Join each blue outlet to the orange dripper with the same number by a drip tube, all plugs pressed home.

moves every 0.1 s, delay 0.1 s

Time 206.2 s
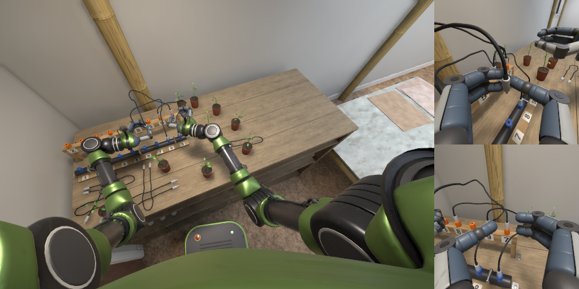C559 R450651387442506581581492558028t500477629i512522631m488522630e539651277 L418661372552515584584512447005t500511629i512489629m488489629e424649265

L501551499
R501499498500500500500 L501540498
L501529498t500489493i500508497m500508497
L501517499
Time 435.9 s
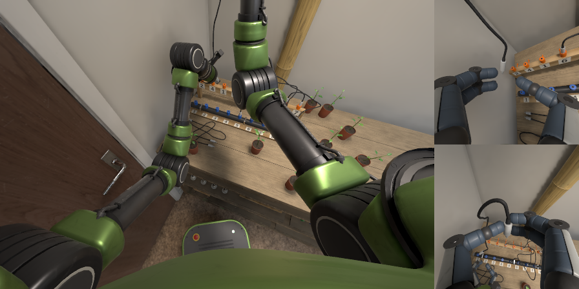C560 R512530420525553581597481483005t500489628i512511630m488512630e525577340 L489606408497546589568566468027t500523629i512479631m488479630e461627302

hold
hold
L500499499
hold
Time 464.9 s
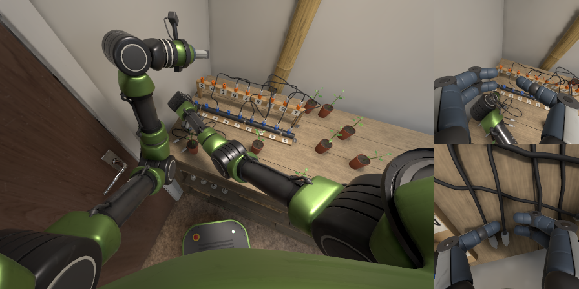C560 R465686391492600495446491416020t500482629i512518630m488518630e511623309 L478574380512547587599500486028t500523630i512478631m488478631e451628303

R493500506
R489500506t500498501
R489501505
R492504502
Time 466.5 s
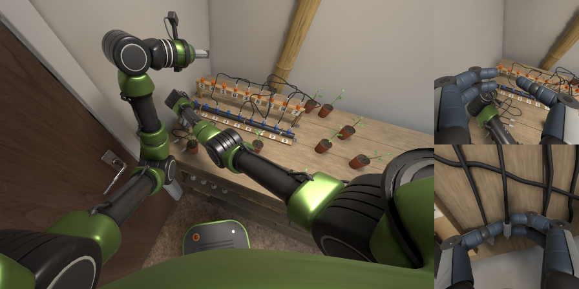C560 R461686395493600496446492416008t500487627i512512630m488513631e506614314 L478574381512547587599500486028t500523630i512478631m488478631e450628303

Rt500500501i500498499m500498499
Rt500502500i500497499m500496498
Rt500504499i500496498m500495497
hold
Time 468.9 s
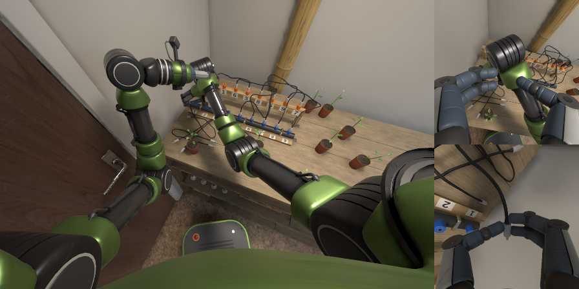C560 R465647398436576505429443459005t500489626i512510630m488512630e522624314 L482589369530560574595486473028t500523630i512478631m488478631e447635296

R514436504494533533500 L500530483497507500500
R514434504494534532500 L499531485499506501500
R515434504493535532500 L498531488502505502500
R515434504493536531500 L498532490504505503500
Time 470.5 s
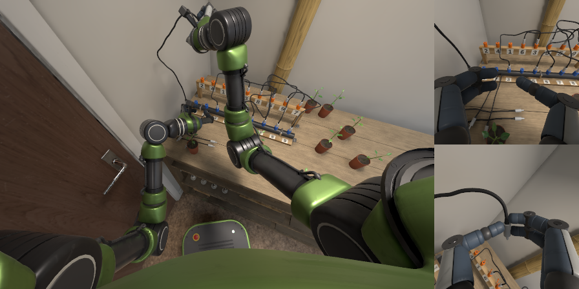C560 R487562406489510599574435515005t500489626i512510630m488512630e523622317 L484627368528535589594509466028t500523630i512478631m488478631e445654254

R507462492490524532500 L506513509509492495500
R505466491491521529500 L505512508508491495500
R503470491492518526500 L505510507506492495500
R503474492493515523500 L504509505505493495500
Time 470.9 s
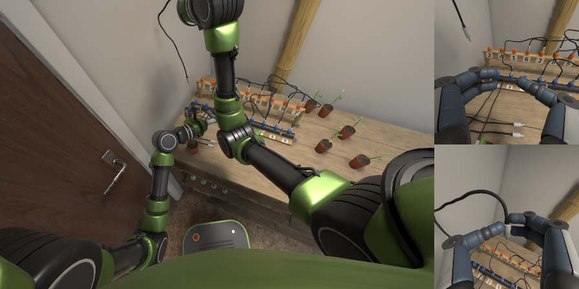C560 R490549403512523597595469496005t500489626i512510630m488512630e515612321 L486632372521524595597507477028t500523630i512478631m488478631e445655247

R502476492495513520500 L503507504504493494500
R501478492496512517500 L502507504504493494500
R500485494497508512500
R500492496 L501502500
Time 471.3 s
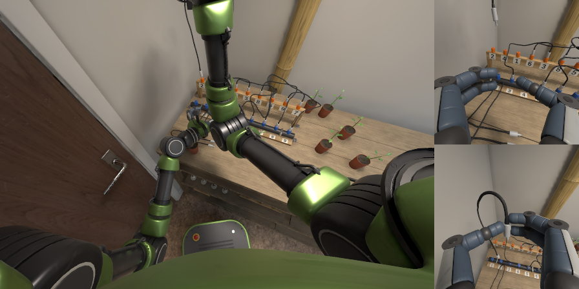C560 R490541401520533592598491482005t500489626i512510630m488512630e510604324 L487635374514518597599501486028t500523630i512478631m488478631e444655243

hold
hold
hold
hold
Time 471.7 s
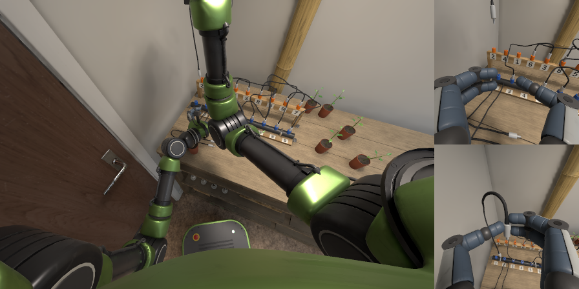C560 R490540401521534592598494480005t500489626i512510630m488512630e509602324 L487635374513517598599500486028t500523630i512478631m488478631e444655243

R501499498
hold
R501499498
hold
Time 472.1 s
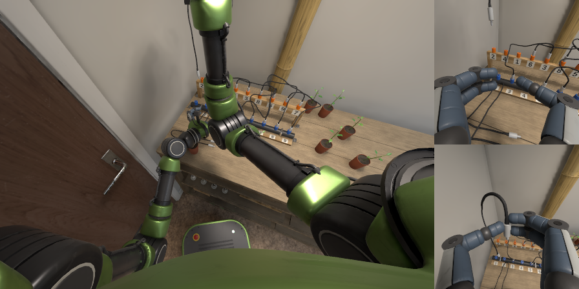C560 R490540401521534592598494480005t500489626i512510630m488512630e509602324 L487635374513517598599500486028t500523630i512478631m488478631e444655243

hold
hold
hold
hold
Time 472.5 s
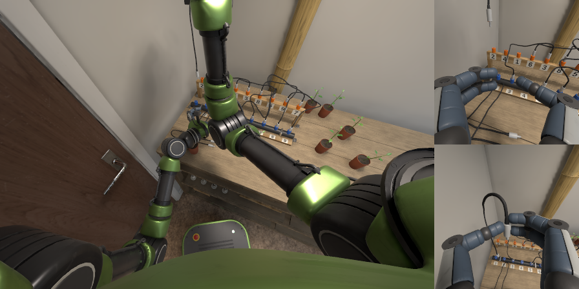C560 R490540400521534592598494480005t500489626i512510630m488512630e509602324 L487635374513517598599500486028t500523630i512478631m488478631e444655243

hold
hold
hold
hold
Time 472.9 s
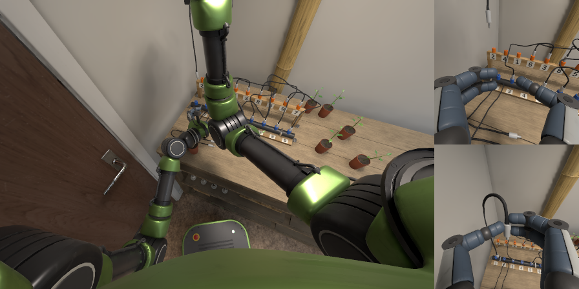C560 R490540400521534592598494480005t500489626i512510630m488512630e509602324 L487635374513517598599500486028t500523630i512478631m488478631e444655243

hold
hold
hold
hold
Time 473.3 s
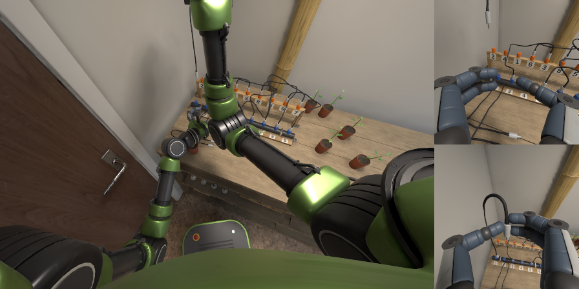C560 R490540400521534592598494480005t500489626i512510630m488512630e509602324 L487635374513517598599500486028t500523630i512478631m488478631e444655243

hold
hold
hold
hold
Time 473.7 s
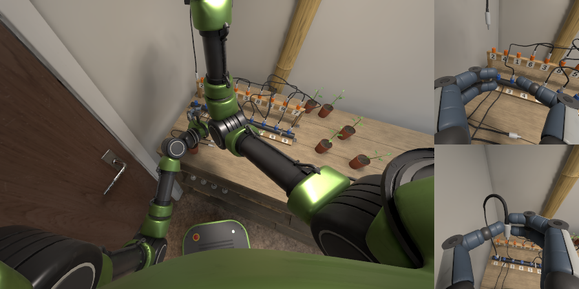C560 R490540400521534592598494480005t500489626i512510630m488512630e509602324 L487635374513517598599500486028t500523630i512478631m488478631e444655243

hold
L496490507498498498500
L491479514495497497500
L485465519491498497500
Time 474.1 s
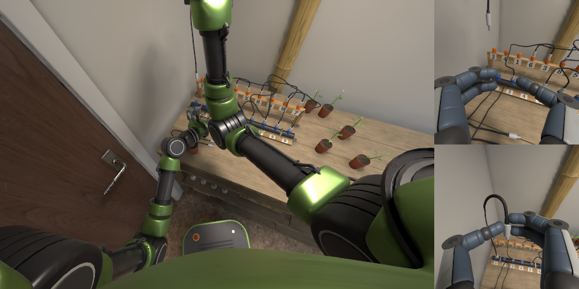C560 R490540400521534592598494480005t500489626i512510630m488512630e509602325 L486634376513518597599499487028t500523630i512478631m488478631e444655244

L481459520487500496500
L481459528486500496500
L484464536487499497500
R501499498 L489472541491498497500
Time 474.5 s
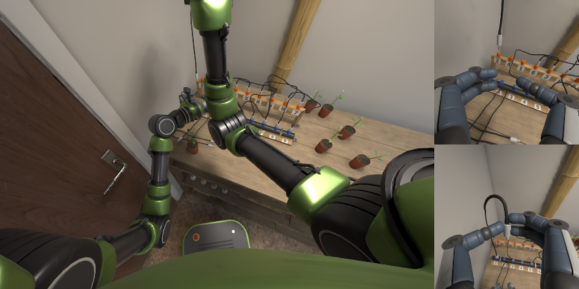C560 R490540400521534592598494480005t500489626i512510630m488512630e509602324 L480621384513532594599492489028t500523630i512478631m488478631e446653259

L492478540494498497500
L495483534497498498500
L497487526499498499500
L499492515500498499500
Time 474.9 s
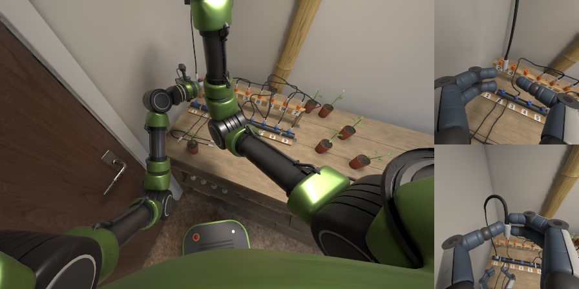C560 R490540400521534592598494480005t500489626i512510630m488512630e509602324 L477613398512538592599489492028t500523630i512478631m488478631e447646278

hold
hold
hold
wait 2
L502507512500501502500
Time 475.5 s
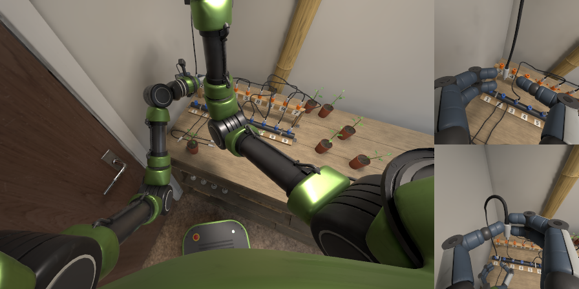C560 R490540400521534592598494480005t500489626i512510630m488512630e509602324 L477612401511538592599488493028t500523630i512478631m488478631e447644282

L503514523501501504500
L504516529501501505500
L504513524
L503507514501501502500
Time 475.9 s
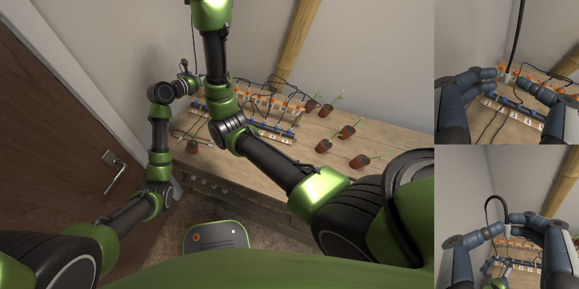C560 R490540400521534592598494480005t500489626i512510630m488512630e509602324 L477616408510538592599491492028t500523630i512478631m488478631e448642285

L501502505
hold
hold
hold
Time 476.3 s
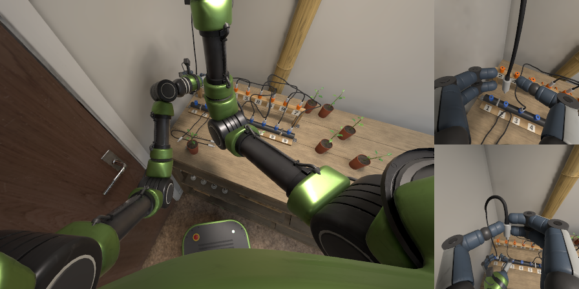C560 R490540400521534592598494480005t500489626i512510630m488512630e509602324 L478618411511538592599493491028t500523630i512478631m488478631e448641287

hold
L501500499501500500500t500495500i500504500m500504500
L501501498502499500500t500494500i500505500m500505500
L501501497i500505500m500505500
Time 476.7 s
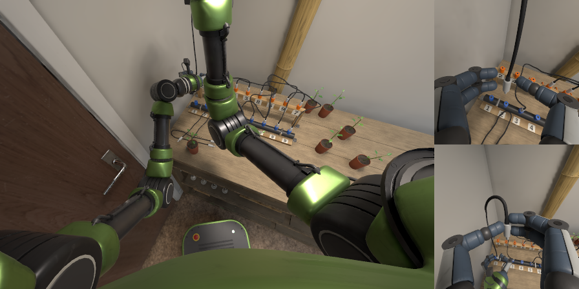C560 R490540400521534592598494480005t500489626i512510630m488512630e509602324 L478618411511537592599493491026t500522630i512479631m488479631e448641287

Lt500494500i500505500m500505500
Lt500494500i500505500m500505500
Lt500494500i500505500m500505500
L500499499i500505500m500505500
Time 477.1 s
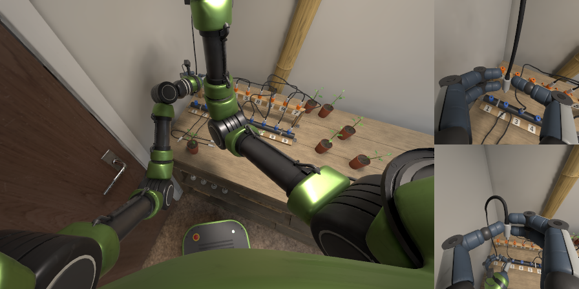C560 R490540400521534592598494480005t500489626i512510630m488512630e509602324 L478618411510536593599493492012t500514630i512485631m488485631e448642286

Lt500498498i500501499m500501499
Lt500494496i500504498m500505498
Lt500491495i500506497m500506497
hold
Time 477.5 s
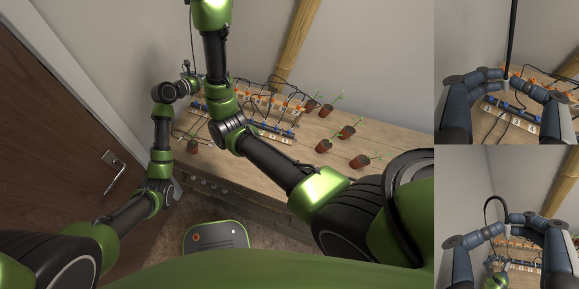C560 R490540400521534592598494480005t500489626i512510630m488512630e509602324 L478618411510536593599493492007t500512629i512488630m488487631e448642285

Lt500493496
hold
hold
R509509497502505503500 L500494506503499495500t500491494i500507496m500508496
R518520496504512506500 L499488514506497490500t500490494
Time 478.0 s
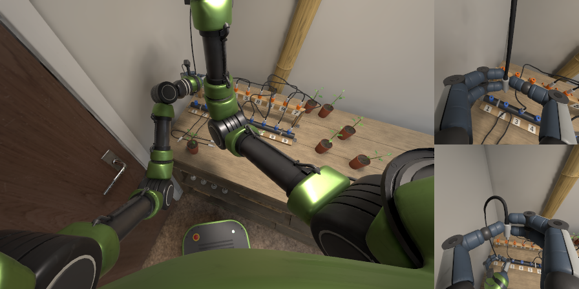C560 R491540400521534592598494480005t500489626i512510630m488512630e509602324 L478618411510536593599493492006t500511629i512489630m488487631e448642286

R532535495507520510500 L496480524509493483500
R542546495510525513500 L493474531510490479500t500490494m500509496
R550555497514529513500 L489467535509488476500
R552560501517529511500 L488462537508489476500
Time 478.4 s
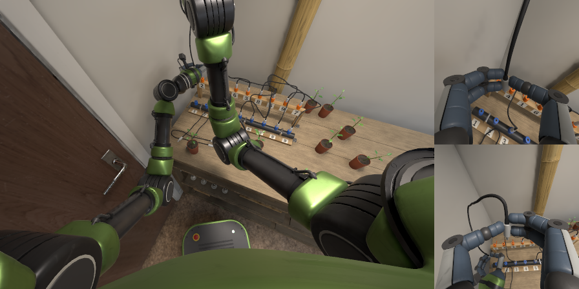C560 R502553399538530587590509457005t500489626i512510630m488512630e512615317 L476611420508525597596473499005t500510629i512489630m488488631e448640288

R548563507519526507500 L492456536505491478500
R541567514519521502500 L497451534502494481500
R529570522517513496500 L505446529499498486500
R518572527514506492500 L511446525498501491500
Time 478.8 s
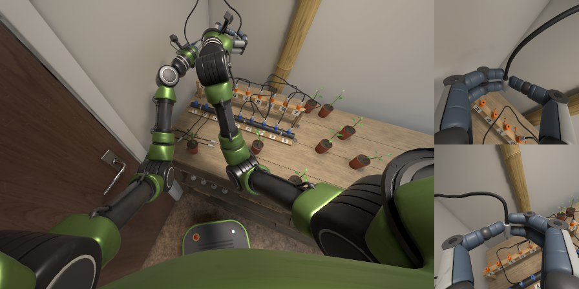C560 R519575402562516577572528437005t500489626i512510630m488512630e523635301 L473595434504519598586449506005t500510629i512489630m488488631e449633298

R507574530509500490500 L515451519498503497500
R500574531504496489500 L517458514497505502500
R493573533498493488500 L519469510497506510500
R489569535494491487500 L521480508498507518500
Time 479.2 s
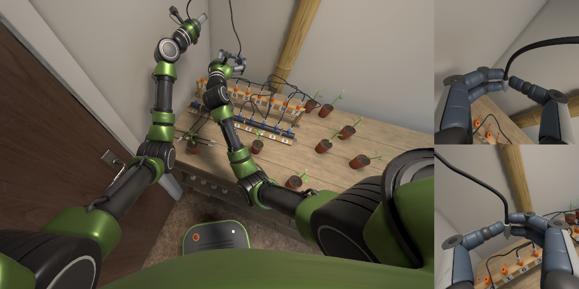C560 R522601413563501578575525439005t500489626i512510630m488512630e533644290 L478579441508522597584446505005t500510629i512489630m488488631e451621310

R486556536491492488500 L522497504500509526500
R484541535490494489500 L522511501502510531500
R483525531490496490500 L520521498503511530500
R484517526490498492500 L516523496504510527500
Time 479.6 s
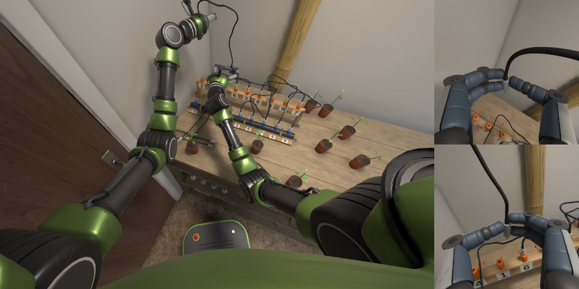C560 R517621426556500583582507444005t500489626i512510630m488512630e534644292 L486579443511524596597475495005t500510629i512489630m488488631e453613315

R487514520492498494500 L513521495503509522500
R489516515493498495500 L510518495503508517500
R492525509 L507512496502506511500
R495532504 L504507497501504506500
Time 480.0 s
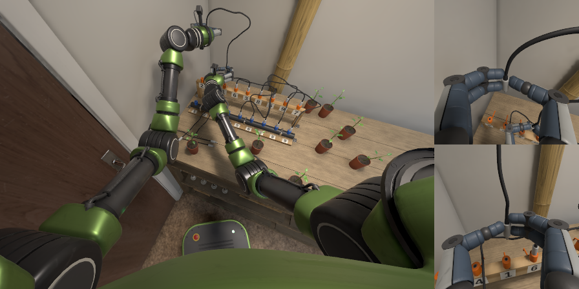C560 R512627434555504584584495445005t500489626i512510630m488512630e531639299 L491586442515523596599502484005t500510629i512489630m488488631e454613315

R498533500499499500500 L502502497
R499528499
R500516499
R500507499
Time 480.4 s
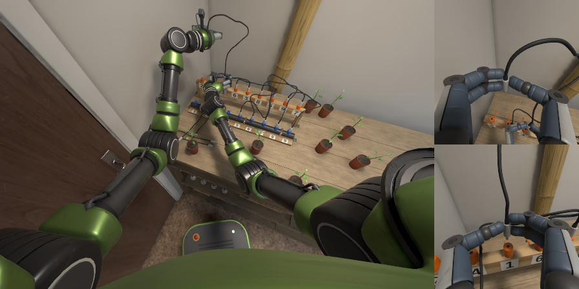C560 R511638435554505584584494446005t500489626i512510630m488512630e531639299 L492588441517523596598505482005t500510629i512489630m488488631e454614315

hold
hold
hold
hold
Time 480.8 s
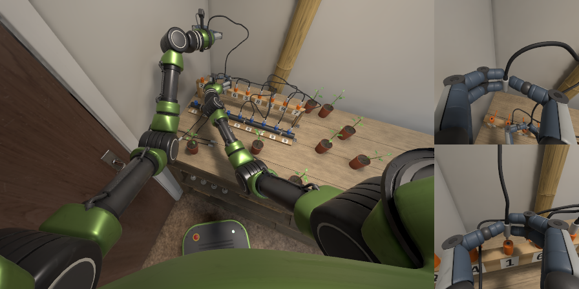C560 R511639435554505584584494446005t500489626i512510630m488512630e531639299 L492588441517523596598505482005t500510629i512489630m488488631e454614315

hold
hold
R500498499 L500498498
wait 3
R501501498498500500500
R501504498497500500500
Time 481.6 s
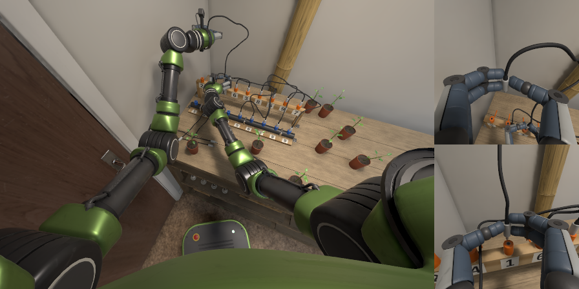C560 R511639435554505584584494446005t500489626i512510630m488512630e531639299 L492588441517523596598505482005t500510629i512489630m488488631e454614315

R501506498497500500500
R501506499
R501506499
R500505499
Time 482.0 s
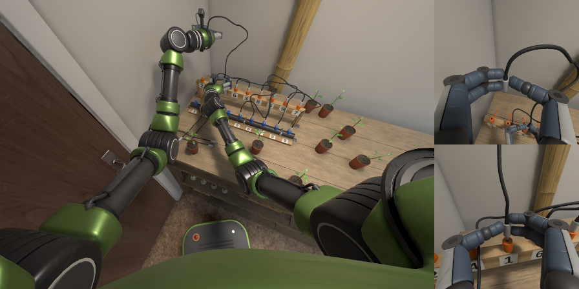C560 R511641435554507584584492447005t500489626i512510630m488512630e531639299 L492588441517523596598505482005t500510629i512489630m488488631e454614315

hold
hold
hold
hold
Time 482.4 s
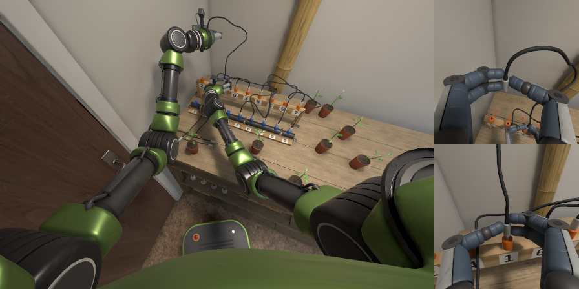C560 R511642435554507584584492447005t500489626i512510630m488512630e531639299 L492588441517523596598505482005t500510629i512489630m488488631e454614315

hold
hold
R500503498499500500500t500510495i500491495m500490495 L500499499
R500507498t500511494
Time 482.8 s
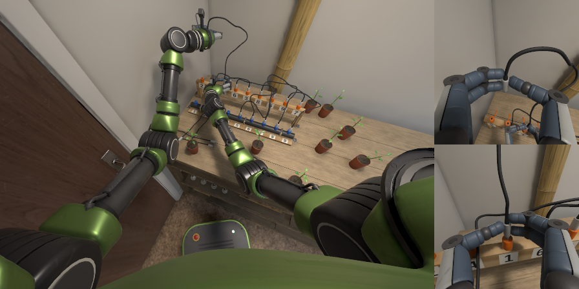C560 R511642435554508584584492447005t500489626i512510630m488512630e531639299 L492588441517523596598505482005t500510629i512489630m488488631e454614315

R499512498i500490494m500489494
R499517499498500500500
R499518500
R500519500
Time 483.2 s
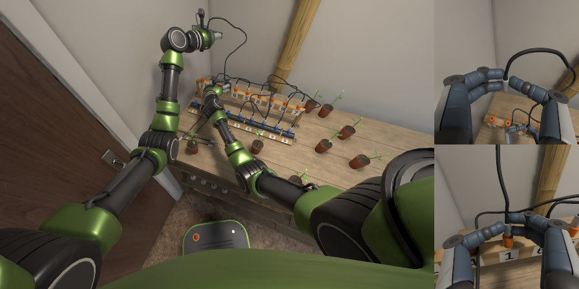C559 R511644435554508584584492447004t500490626i512510630m488512630e531639300 L492587441517523596598505482005t500510629i512489630m488488631e454614315

R500518499
R500519498
hold
R500514499498501500500
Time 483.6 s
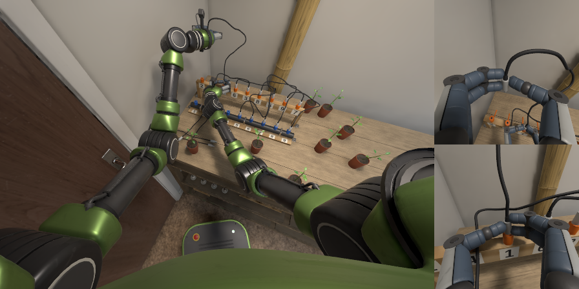C559 R510646436554508584584491447004t500491626i512511630m488512630e531639302 L492587442517523596598505482005t500510629i512489630m488488631e454613317

hold
hold
hold
R501509499500500501500
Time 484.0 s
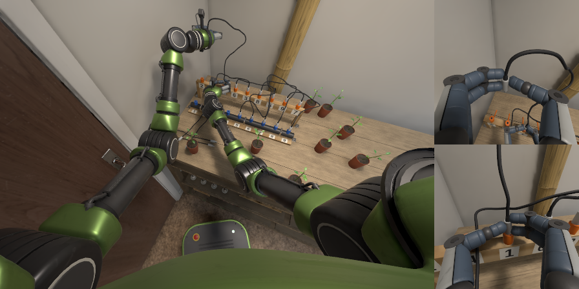C559 R510646436554509583584491446004t500491626i512512630m488513630e530638302 L492587442517523596598505482005t500510629i512489630m488488631e454613317

R502504498501500501500
R503500498
R502496498501500500500
R502495498
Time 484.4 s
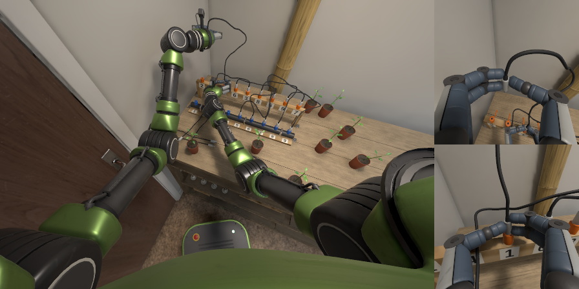C560 R511645435554509584584492447004t500491626i512511630m488512630e531639300 L492588442517524596598505482005t500510629i512489630m488488631e454613316

hold
hold
hold
R501496499501500500500
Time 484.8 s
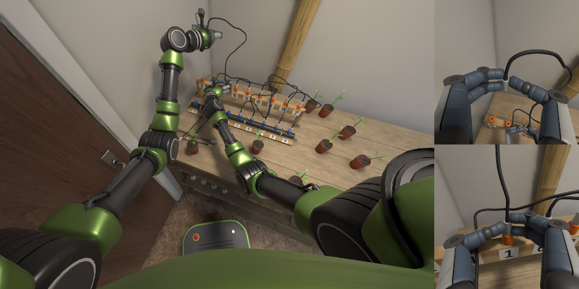C560 R511645434554509584584492446004t500491626i512511630m488512630e531640298 L492588441517524596598505482005t500510629i512489630m488488631e454614314

hold
hold
Ri500489494 Lt500491495i500507497m500508496
Rt500504497i500494496m500494496 Lt500492495i500506497m500507496
